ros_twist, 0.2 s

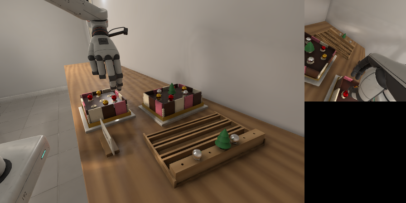R 474 201 946, -3 -2 -100, 2 -100 2, 35, tips 21 38 176, 34 94 178, 9 95 178, -14 58 89, -31 56 80. Camera 438 -406 1121, 27 87 -41, 94 -33 -6

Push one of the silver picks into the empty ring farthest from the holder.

twist: {linear: {x: 0.077, y: -0.204, z: 0.021}, angular: {x: 0.00, y: -0.05, z: 0.04}}
gripper: {position: 0.035}
thumb: {thumb_x: 0.000, thumb_y: 0.000, thumb_z: 0.000}
index: {index_x: 0.000, index_y: 0.000, index_z: 0.000}
middle: {middle_x: 0.000, middle_y: 0.000, middle_z: 0.000}
ring: {ring_x: 0.001, ring_y: 0.001, ring_z: 0.010}
little: {little_x: 0.003, little_y: 0.000, little_z: 0.007}
